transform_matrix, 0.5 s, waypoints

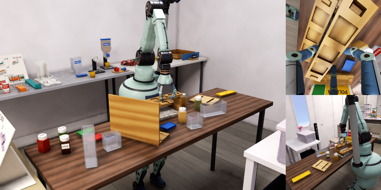R 324 -127 938, -1 0 -100, 99 -15 -1, 70, tips 0 -51 147, 32 20 145, -33 21 146. Base. Camera 1466 -1206 1470, -75 59 -31, 63 78 -2
matrix: 0.153 0.988 -0.007 0.324 0.988 -0.153 0.005 -0.127 0.004 -0.008 -1.000 0.938; gripper: 0.070; thumb: 0.000 -0.051 0.147; index: 0.032 0.020 0.145; middle: -0.033 0.021 0.146
base: 0.000 0.000 0.000

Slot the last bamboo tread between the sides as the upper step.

matrix: 0.154 0.988 -0.008 0.324 0.988 -0.154 0.002 -0.127 0.000 -0.008 -1.000 0.938; gripper: 0.094; thumb: 0.000 -0.055 0.146; index: 0.048 0.028 0.146; middle: -0.047 0.027 0.147
